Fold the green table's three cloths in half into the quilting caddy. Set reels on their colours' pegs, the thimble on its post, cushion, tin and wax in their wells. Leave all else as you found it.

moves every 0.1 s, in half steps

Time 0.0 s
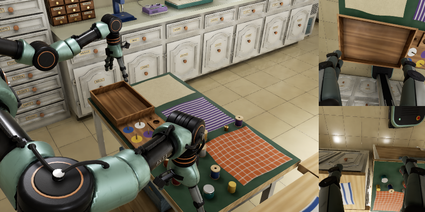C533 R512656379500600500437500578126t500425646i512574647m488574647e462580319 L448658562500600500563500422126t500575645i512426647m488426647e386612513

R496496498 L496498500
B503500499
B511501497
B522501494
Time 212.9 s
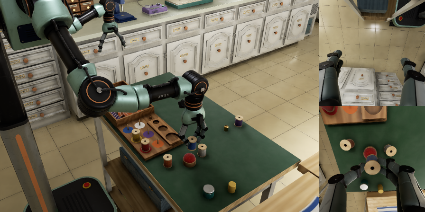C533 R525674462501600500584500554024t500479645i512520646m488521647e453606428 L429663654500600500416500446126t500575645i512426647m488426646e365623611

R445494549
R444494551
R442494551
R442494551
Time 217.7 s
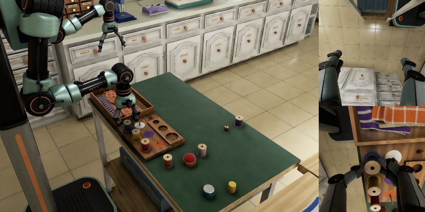C533 R462689507500600500585500553024t500479645i512520646m488521647e394630466 L429663654500600500416500446126t500575645i512426647m488426646e365623611

hold
hold
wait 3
R500502498
R502502498
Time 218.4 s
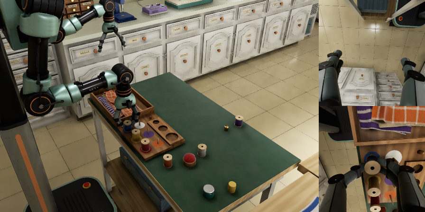C533 R462690507500600500585500553024t500479645i512520646m488521647e394630466 L429663654500600500416500446126t500575645i512426647m488426646e365623611

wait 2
Rt500509497i500494498m500492497
Rt500503499i500498499m500497499
Rt500499500i500501500m500501500
Rt500498500i500502500m500502500
Rt500497500i500503500m500503500
Rt500496500i500504500m500504500
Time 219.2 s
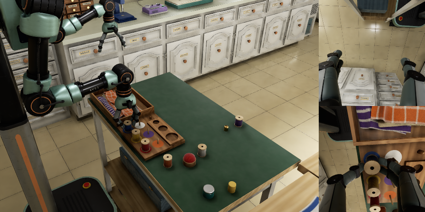C533 R462690507500600500585500553029t500476645i512522646m488522646e394630466 L429663654500600500416500446126t500575645i512426647m488426646e365623611

Rt500489500i500512500m500511500
Rm500510500
Rm500508500
hold
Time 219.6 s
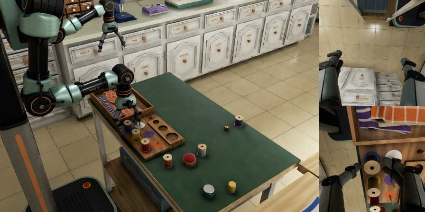C533 R462690507500600500585500553049t500466645i512533647m488532647e394630466 L429663654500600500416500446126t500575645i512426647m488426646e365623611

R498498498
R498490498
R498478498
R500470498
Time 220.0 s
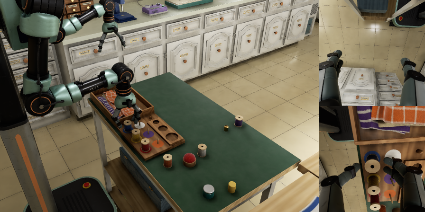C533 R462688507500600500585500553051t500465645i512534646m488534647e394630466 L429663654500600500416500446126t500575645i512426647m488426646e365623611

R500468498
R500470500
R498474500
R498484498
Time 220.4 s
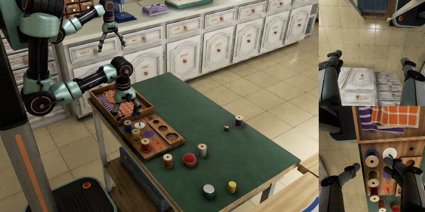C533 R462681507500600500585500553051t500465645i512534646m488534647e394630466 L429663654500600500416500446126t500575645i512426647m488426646e365623611

R498494498
hold
hold
R509494489
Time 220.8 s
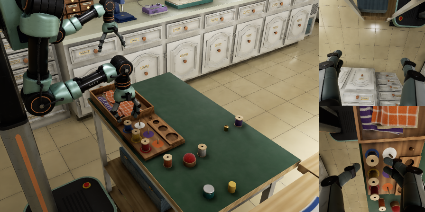C533 R462681507500600500585500553051t500465645i512534646m488534647e394630466 L429663654500600500416500446126t500575645i512426647m488426646e365623611

R518490478
R525488471
R527488469
R528488464
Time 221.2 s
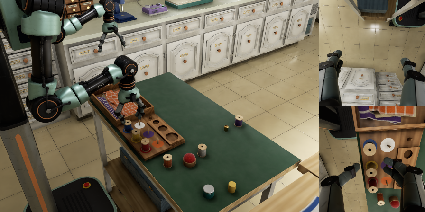C533 R468678501500600500585500553051t500465645i512534646m488534647e402631456 L429663654500600500416500446126t500575645i512426647m488426646e365623611

R530490462
R532494460
R535496456
R537498453
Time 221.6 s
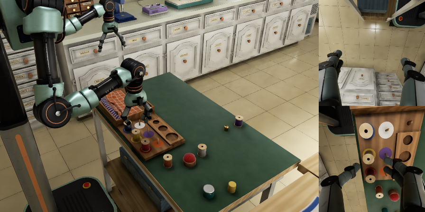C533 R475677492500600500584500554051t500465645i512534646m488534647e415626441 L429663654500600500416500446126t500575645i512426647m488426646e365623611

R539500451
R541500451
R542500449500498500500
R540500449
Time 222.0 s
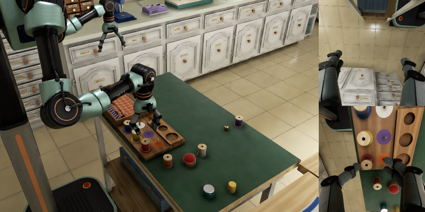C533 R484678481500600500584500554051t500465645i512534646m488534647e427616426 L429663654500600500416500446126t500575645i512426647m488426646e365623611

R540500449
R541500451
R539500451
R537502451
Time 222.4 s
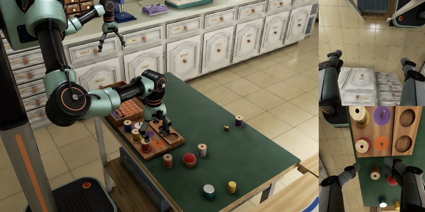C533 R493678470500600500584500554051t500465645i512534646m488534647e437605417 L429663654500600500416500446126t500575645i512426647m488426646e365623611

R537504451
R537512453
R535520456
R526526463
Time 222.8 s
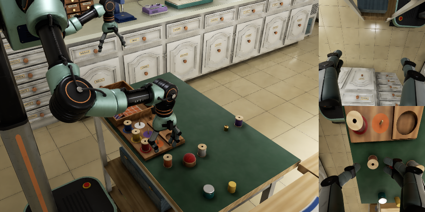C533 R502682460500600500584500554051t500465645i512534646m488534647e441599414 L429663654500600500416500446126t500575645i512426647m488426646e365623611

R515528476500500500500
R507530489
R502534496
R498536498
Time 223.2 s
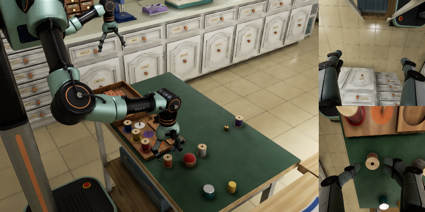C533 R504690458499600500584500554051t500465645i512534646m488534647e440604417 L429663654500600500416500446126t500575645i512426647m488426646e365623611

R498532500
R498520500
hold
hold
hold
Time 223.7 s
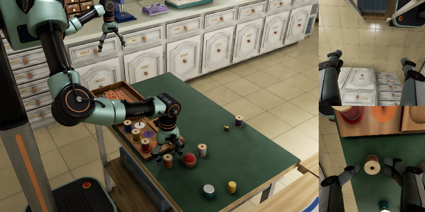C533 R504693458500600500584500554051t500465645i512534646m488534647e438608421 L429663654500600500416500446126t500575645i512426647m488426646e365623611

hold
hold
R498496500
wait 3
Rt500505500i500495500m500495500
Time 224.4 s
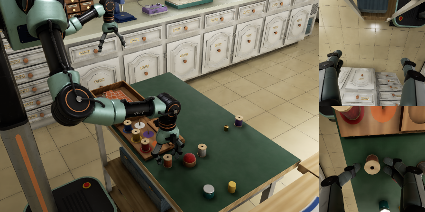C533 R504693458500600500584500554051t500465645i512534646m488534647e438608420 L429663654500600500416500446126t500575645i512426647m488426646e365623611

hold
Rt500505500i500495500m500495500
Rt500505500i500495500m500495500
Rt500505500i500495500m500495500
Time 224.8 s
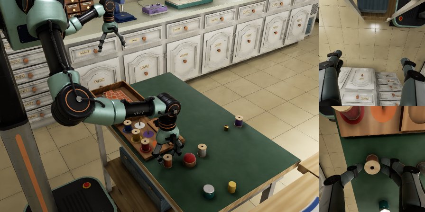C533 R504693458500600500584500554039t500472645i512527647m488528647e438608420 L429663654500600500416500446126t500575645i512426647m488426646e365623611

Rt500505500i500495500m500495500
Rt500505500i500495500m500495500
Rt500505500i500495500m500495500
Rt500505500i500495500m500495500
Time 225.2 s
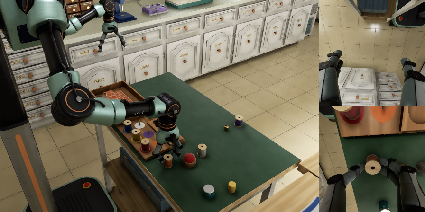C533 R504693458500600500584500554028t500477646i512522647m488522647e438608420 L429663654500600500416500446126t500575645i512426647m488426646e365623611

Rt500501500i500495500m500495500
Rt500502499i500499499m500498499
Rt500507498i500496499m500496499
Rt500512496i500494498m500494498
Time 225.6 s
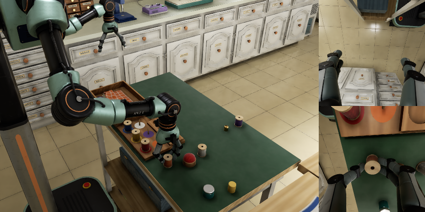C533 R504693458500600500584500554026t500478646i512521647m488521647e438608420 L429663654500600500416500446126t500575645i512426647m488426646e365623611

Rt500512496i500493498m500492498
Rt500512496i500492497m500491497
hold
Rt500511497
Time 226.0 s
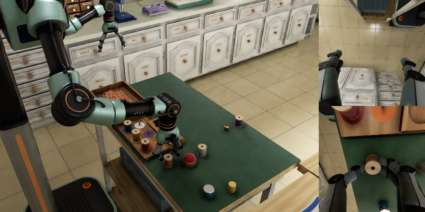C533 R504693458500600500584500554025t500479645i512520646m488521647e438608420 L429663654500600500416500446126t500575645i512426647m488426646e365623611

Ri500492498
hold
R498492500500498500500
R498482500500494500500
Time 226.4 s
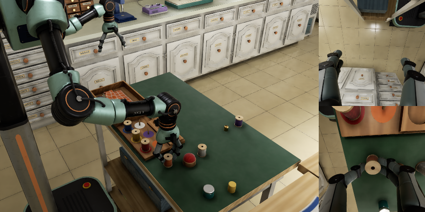C533 R504692458500600500583500555025t500479646i512520646m488521647e439608420 L429663654500600500416500446126t500575645i512426647m488426646e365623611

R498474500500490500500
R498472500500488500500
R498470502500488500500
R496468504500486500500
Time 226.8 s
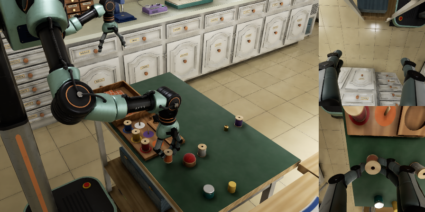C533 R504686458500600500578500562025t500479646i512520646m488521647e440604417 L429663654500600500416500446126t500575645i512426647m488426646e365623611

R495468509500484500500
R495470511500484500500
R492472517500484500500
R489472525500484500500
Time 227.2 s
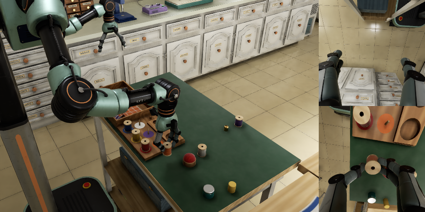C533 R503680462500600500570500572025t500479646i512520646m488521647e442600415 L429663654500600500416500446126t500575645i512426647m488426646e365623611

R488476534500484500500
R486480536500482500500
R484484538502482500500
R486490536502482500500
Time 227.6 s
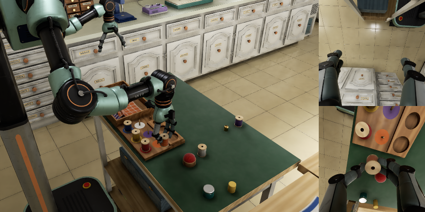C533 R500677470500600500560500580025t500479646i512520646m488521647e441603417 L429663654500600500416500446126t500575645i512426647m488426646e365623611

R484494536500482500500
R484494536500484500500
R486496534500484500500
R486496532500484498500
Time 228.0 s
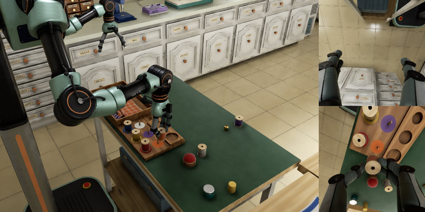C533 R497676477500600500549500587025t500479646i512520646m488521647e439611423 L429663654500600500416500446126t500575645i512426647m488426646e365623611

R485498528500486498500
R487502526500488500500
R488506521500488500500
R490506517500490500500
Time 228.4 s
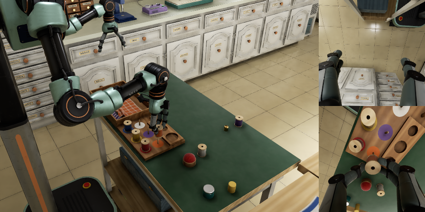C533 R495677483500600500540500592025t500479646i512520646m488521647e435617429 L429663654500600500416500446126t500575645i512426647m488426646e365623611

R491504513500494500500
R495502507
hold
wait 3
R498500498
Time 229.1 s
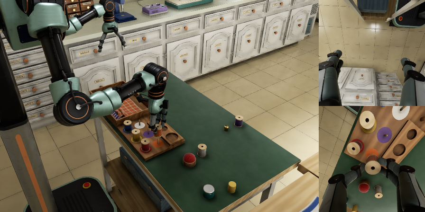C533 R494678484500600500539500592025t500479646i512520646m488521647e434619432 L429663654500600500416500446126t500575645i512426647m488426646e365623611

R498504498
R496506498
R496508498
R498510498
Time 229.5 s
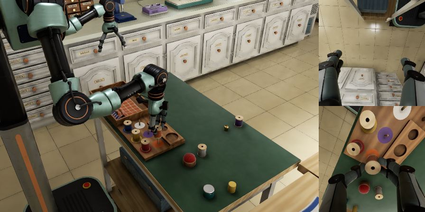C533 R494679484500600500539500592025t500479646i512520646m488521647e433619432 L429663654500600500416500446126t500575645i512426647m488426646e365623611

R498510498
R498510498
R498510498
R498508500500498500500
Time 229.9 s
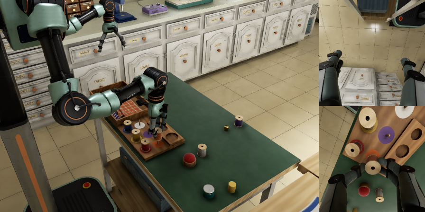C533 R494682484500600500539500592025t500479646i512520646m488521647e432620433 L429663654500600500416500446126t500575645i512426647m488426646e365623611

R498508500
R498510500
R498510498
R498508498
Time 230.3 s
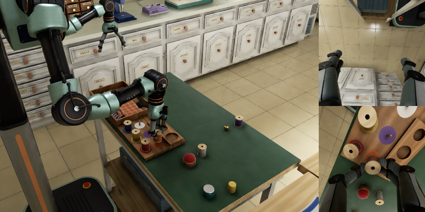C533 R494684484500600500538500593025t500479646i512520646m488521647e431621435 L429663654500600500416500446126t500575645i512426647m488426646e365623611

R498510498
R498510500
R498508500
R500508500
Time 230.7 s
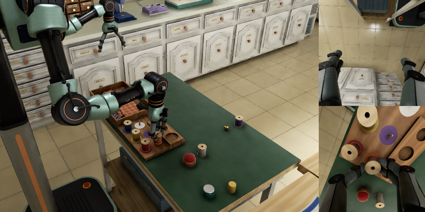C533 R494687484500600500538500593025t500479646i512520646m488521647e431622436 L429663654500600500416500446126t500575645i512426647m488426646e365623611

R500510498
R498508498
R498506498
R498502500
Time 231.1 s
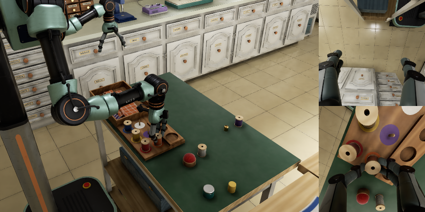C533 R494689484500600500538500593025t500479646i512520646m488521647e430623437 L429663654500600500416500446126t500575645i512426647m488426646e365623611

hold
hold
Rt500509497i500493499m500492498
Rt500504499i500497499m500497499
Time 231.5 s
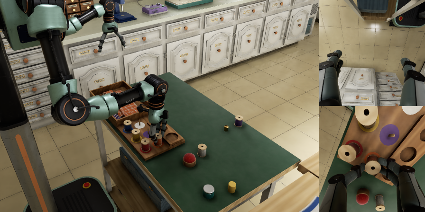C533 R494689484500600500538500593025t500479646i512520646m488521647e430623437 L429663654500600500416500446126t500575645i512426647m488426646e365623611

Rt500499500i500501500m500501500
Rt500498500i500502500m500502500
Rt500497500i500503500m500503500
Rt500496500i500504500m500504500
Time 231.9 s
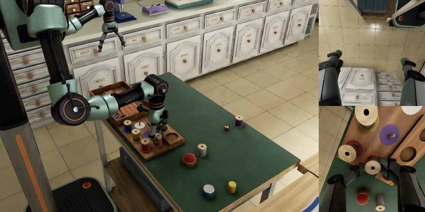C533 R494689484500600500538500593030t500476646i512523647m488524647e430623437 L429663654500600500416500446126t500575645i512426647m488426646e365623611

Rt500490500i500510500m500510500
Rt500491500
hold
hold
hold
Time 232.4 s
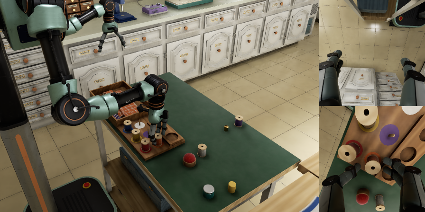C533 R494689484500600500538500593049t500467646i512532647m488533647e430623437 L429663654500600500416500446126t500575645i512426647m488426646e365623611

R498490498i500501500
R498480498
R498472498
R498468500
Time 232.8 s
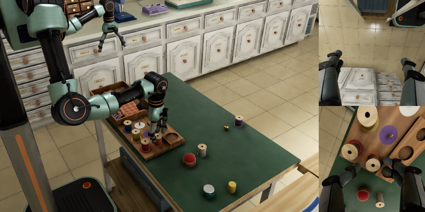C533 R494686484500600500538500593049t500466646i512533647m488533647e431622435 L429663654500600500416500446126t500575645i512426647m488426646e365623611

R498468500
R498472498
R498482498
hold
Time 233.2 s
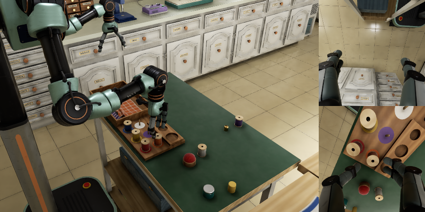C533 R494680484500600500538500593050t500466646i512533647m488533647e433620432 L429663654500600500416500446126t500575645i512426647m488426646e365623611

hold
R510496497
R520494496
R527492493
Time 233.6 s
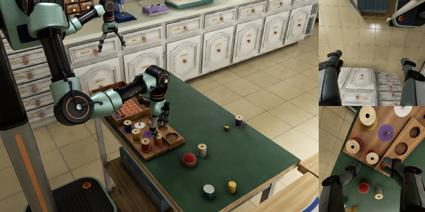C533 R496680483500600500538500593050t500466646i512533647m488533647e435619433 L429663654500600500416500446126t500575645i512426647m488426646e365623611

R531492492
R533494490
R535494490
R539496489
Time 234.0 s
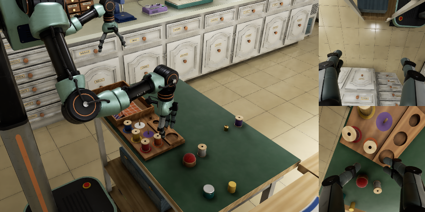C533 R504679481500600500538500593050t500466646i512533647m488533647e440618434 L429663654500600500416500446126t500575645i512426647m488426646e365623611

R543496489
R545498487
R547500486
R547500486
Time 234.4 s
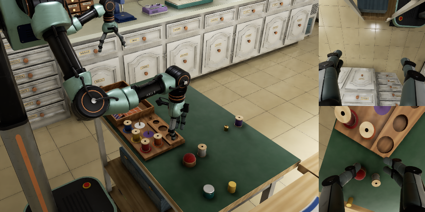C533 R514679479500600500538500593050t500466646i512533647m488533647e446617437 L429663654500600500416500446126t500575645i512426647m488426646e365623611

R549502484
R547502484
R545502487
R543504487
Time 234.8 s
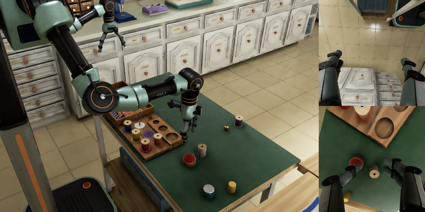C533 R525680476500600500538500593050t500466646i512533647m488533647e453616441 L429663654500600500416500446126t500575645i512426647m488426646e365623611

R543506485
R543512485
R541518487
R529524491
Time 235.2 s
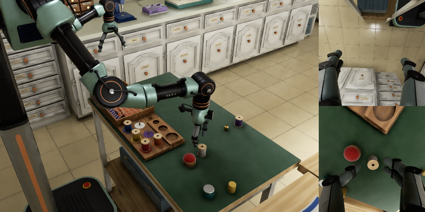C533 R535683472500600500538500593050t500466646i512533647m488533647e460614448 L429663654500600500416500446126t500575645i512426647m488426646e365623611

R515526494
R508528497
R500530498
R498530500
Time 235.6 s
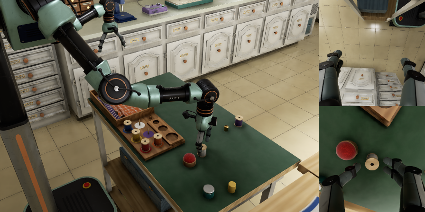C533 R537690472500600500538500593050t500466646i512533647m488533647e462615452 L429663654500600500416500446126t500575645i512426647m488426646e365624610

R500524500
R498514500
hold
hold
